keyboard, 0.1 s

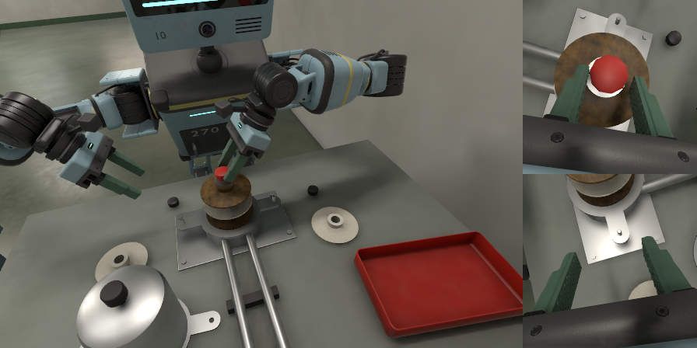R -282 361 408, 60 79 12, 20 0 -98, 62. L -96 374 452, -54 82 -21, -37 0 93, 42. Base. Camera 571, -3 65 76, 100 5 0

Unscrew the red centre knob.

L> a1 s1
